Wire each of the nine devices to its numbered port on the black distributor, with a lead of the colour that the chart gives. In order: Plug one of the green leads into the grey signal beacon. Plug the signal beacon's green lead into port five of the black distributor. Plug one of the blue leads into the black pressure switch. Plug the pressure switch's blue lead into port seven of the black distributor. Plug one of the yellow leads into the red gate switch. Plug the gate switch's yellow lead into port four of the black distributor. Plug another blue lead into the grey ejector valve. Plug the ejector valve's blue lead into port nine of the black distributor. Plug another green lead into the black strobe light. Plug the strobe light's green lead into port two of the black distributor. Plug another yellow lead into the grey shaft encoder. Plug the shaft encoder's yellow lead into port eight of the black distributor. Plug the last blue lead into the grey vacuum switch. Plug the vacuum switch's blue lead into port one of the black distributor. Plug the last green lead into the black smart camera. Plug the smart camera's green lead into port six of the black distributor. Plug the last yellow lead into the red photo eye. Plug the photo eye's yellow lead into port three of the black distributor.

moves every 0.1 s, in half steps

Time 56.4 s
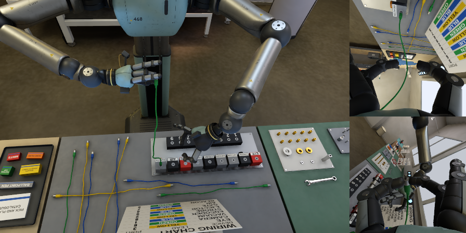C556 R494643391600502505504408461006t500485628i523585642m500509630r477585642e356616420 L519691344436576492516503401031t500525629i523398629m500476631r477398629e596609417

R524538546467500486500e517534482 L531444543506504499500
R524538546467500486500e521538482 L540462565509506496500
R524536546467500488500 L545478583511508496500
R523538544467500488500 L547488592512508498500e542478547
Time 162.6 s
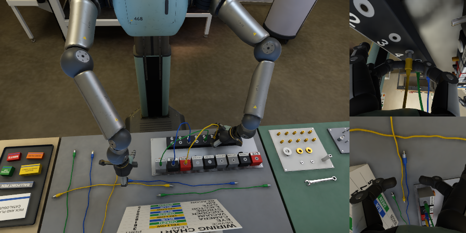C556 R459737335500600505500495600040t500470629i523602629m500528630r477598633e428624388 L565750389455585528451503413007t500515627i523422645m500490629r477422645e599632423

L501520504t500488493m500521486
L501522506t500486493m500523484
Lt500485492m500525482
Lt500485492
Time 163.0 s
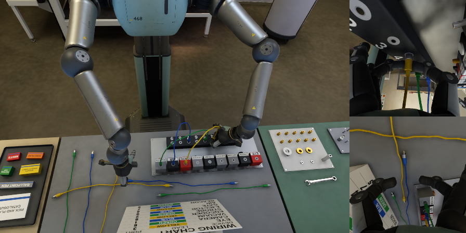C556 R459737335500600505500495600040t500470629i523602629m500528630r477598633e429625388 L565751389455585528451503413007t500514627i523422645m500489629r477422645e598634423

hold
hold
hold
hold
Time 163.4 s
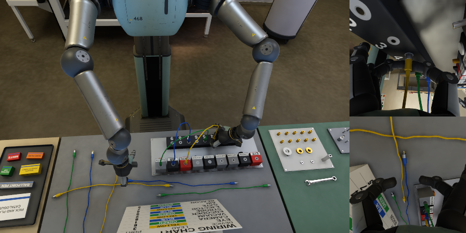C556 R459738335500600505499495600040t500470629i523602629m500528630r477598633e429625388 L565751389455585528451503413007t500514627i523422645m500489629r477422645e598634423

hold
hold
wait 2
L501504504
L498496502
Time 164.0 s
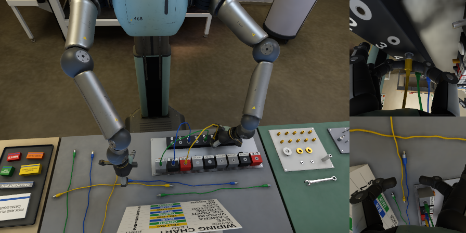C556 R459738335500600505500495600040t500470629i523602629m500528630r477598633e429625388 L565751389455585528451503413007t500514627i523422645m500490629r477422645e598633423

L496496503
L496496503
Lt500487492m500523484r500501500
Lt500490494i500501500m500519488
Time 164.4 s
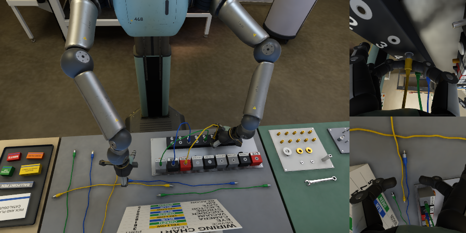C556 R460737335500600505500495600040t500470629i523602629m500528630r477598633e428624388 L565751389455585528451503413007t500514628i523422645m500490630r477423645e599633423

Lt500493496i500502501m500513492r500503501
Lt500494497m500512493
Li500501500r500501500
L495496503i500500499r500499500
hold
Lt500493496i500498499m500513492r500498499
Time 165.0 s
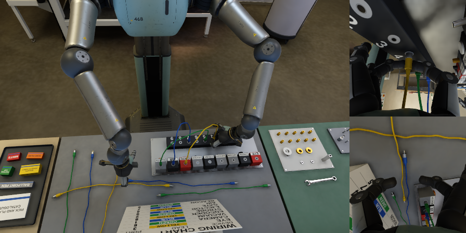C556 R460738335500600505500495600040t500470629i523602629m500528630r477598633e428624388 L565751389455585528451503413007t500514628i523424646m500490630r477423646e599633423

Lt500491495m500516490
Lt500490494m500518488
Lt500488493m500520486
Lt500487491m500522483
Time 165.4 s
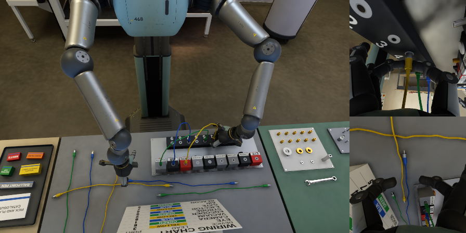C556 R460738335500600505500495600040t500470629i523602629m500528630r477598633e428624388 L565751389455585529451503413007t500514628i523422645m500490630r477423645e599633423

Lt500485490m500524481
hold
Lt500486492m500523484
Lt500494497m500511494
Lt500501500m500501500
Lm500499500
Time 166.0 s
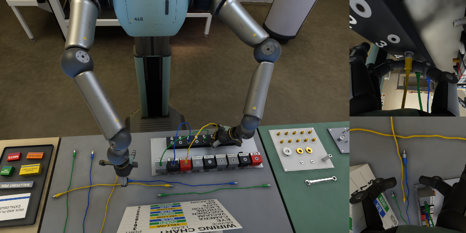C556 R460738335500600505500495600040t500470629i523602629m500528630r477598633e428624388 L565751389455585529451503413007t500514628i523422645m500490630r477423645e599633423

Lt500501500
Lt500501500
Lt500503499m500499499
Lt500507500i500494497m500493500r500494497
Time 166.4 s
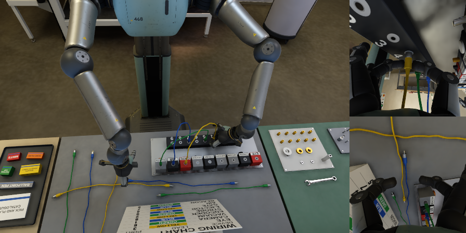C556 R460738335500600505500495600040t500470629i523602629m500528630r477598633e428624388 L564751389455585529451503413011t500516628i523422645m500488630r477423645e599633423

Lt500508501i500485492m500490500r500487493
Lt500505501i500483491m500492500r500486492
Lt500502501i500484490m500496500r500483490
Lt500500501i500488491r500486490
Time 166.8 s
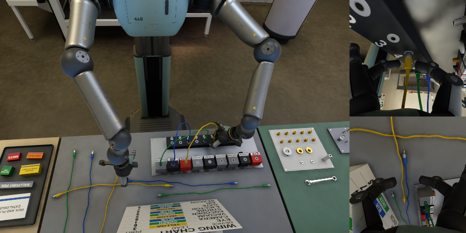C556 R460738335500600505500495600040t500470629i523602629m500528630r477598633e428624388 L564751389455585528451503413025t500522628i523406636m500479630r477408637e599633423

Lm500501501
L505482497i500495496m500501500r500496496
L516462491
L524450487r500496496
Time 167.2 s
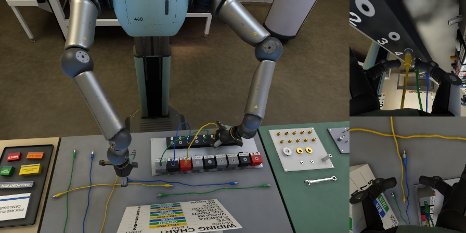C556 R460738335500600505500495600040t500470629i523602629m500528630r477598633e428624388 L566747388455585528451503413025t500522629i523398630m500480631r477403634e600630424

L527452491i500499499
L534462505
L541474522500496500500
L529486543502486500500r500496497
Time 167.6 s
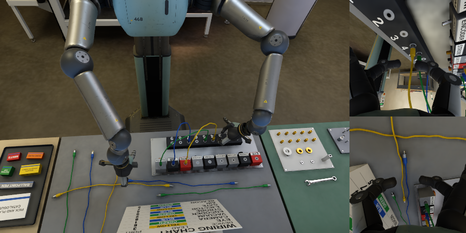C556 R460738335500600505500495600040t500470629i523602629m500528630r477598633e428624388 L574739388455585528452503412024t500522629i523398630m500480630r477403634e605625427

L512492559500476500500
L499494566500470500500
L495492566500466500500r500496496
L495492564500466500500r500496497
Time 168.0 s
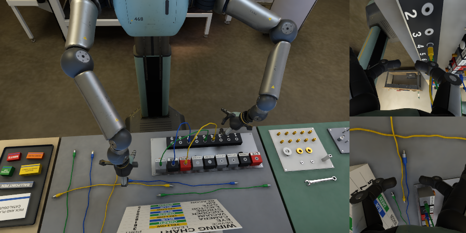C556 R460737335500600505500495600040t500470629i523602629m500528630r477598633e428624388 L575738401450585518472504404024t500522629i523398630m500480630r477400632e618624445

L495494564500466500500
L493494565498466502500
L495494564500468502500
L497494544500478500500
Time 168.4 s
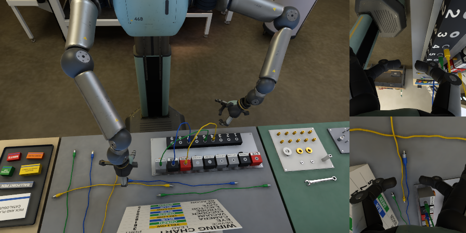C556 R460738335500600505500495600040t500470629i523602629m500528630r477598633e428625388 L574737415447585505497504400024t500522629i523398630m500480630r477398629e625622465

L497496517
hold
hold
hold
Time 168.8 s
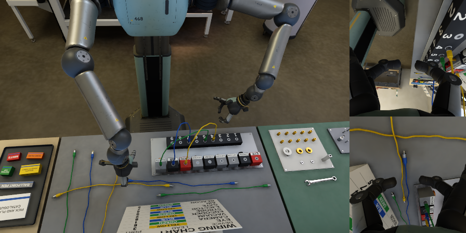C556 R460738335500600505500495600040t500470629i523602629m500528630r477598633e429625388 L574737417447585503501503400024t500522629i523398630m500480630r477397629e626621468

hold
L499498504
hold
L498500502
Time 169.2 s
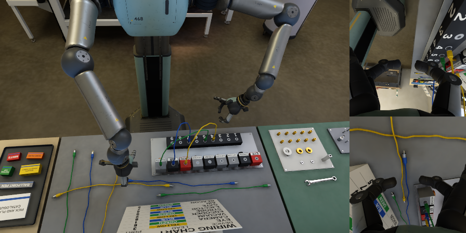C556 R460737335500600505500495600040t500470629i523602629m500528630r477598633e428625388 L574737417447585503501503400024t500522629i523398630m500480630r477397629e626621468

hold
hold
hold
R499500504 L498496502
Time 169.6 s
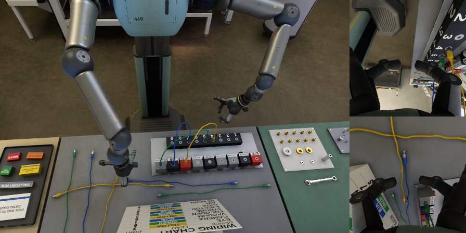C556 R460738335500600505500495600040t500470629i523602629m500528630r477598633e429625388 L574737417447585503501503400024t500522629i523398630m500480630r477397629e626621468

R499504504e508506500 Le500502498
R498514502e508516500 Le502508502
R496522503e506526501 Le504516507
R496528503e504534501 L498496502e504520511
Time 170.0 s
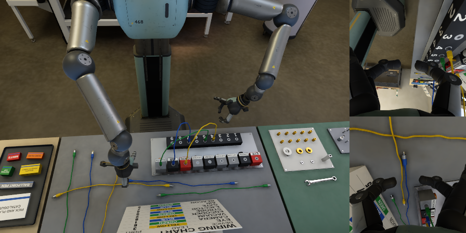C556 R460742335500600505500495600040t500470629i523602629m500528630r477598633e429627388 L574737417447585502501503400024t500522629i523398630m500480630r477397629e627623469

R496530503e506538501 Le503522514
R496534503e506540501 Le502524512
R498534502e506540501 L498498502e502526512
R498532502e506540501 Le502528512
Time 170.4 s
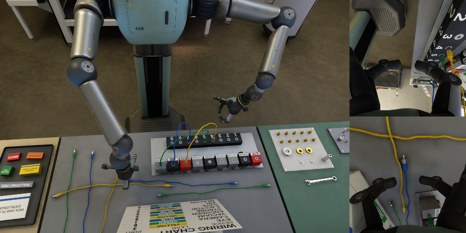C556 R460750335500600505499495600040t500470629i523602629m500528630r477598633e429635388 L574737417447585502501503400024t500522629i523398630m500480630r477397629e628628473

R498526502e506532501 Le502524510
R496522503e506526501 Le501518504
R498512502e508520500 L498500502
R498504502
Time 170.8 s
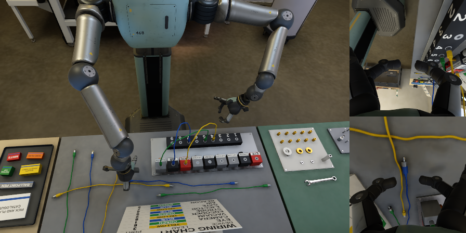C556 R460754335500600505500495600040t500470629i523602629m500528630r477598633e429640387 L574737417447585502501503400024t500522629i523398630m500480630r477397629e628632476

hold
hold
hold
R482518493t500501500m500499500
R469534486e521554512
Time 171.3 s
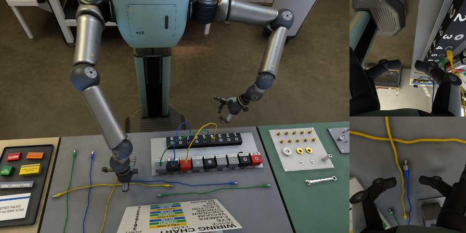C556 R457756334500600505499495600040t500470629i523602629m500528630r477598633e429642388 L574737417447585503501503400024t500522629i523398630m500480630r477397629e628632475

R471538489e524560516
R481530496e527546513
R492524500e529534512
R496520503
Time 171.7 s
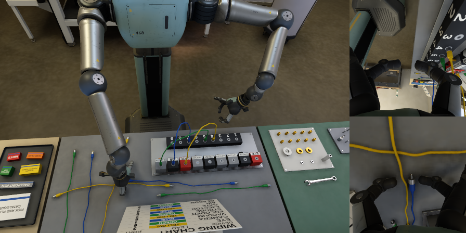C556 R454763332500600505499495600039t500471629i523602629m500527630r477598633e433651391 L574737417447585503501503400024t500522629i523398630m500480630r477397629e628632475

R499510504
hold
hold
Rt500500501m500498500
Rt500504501m500495500
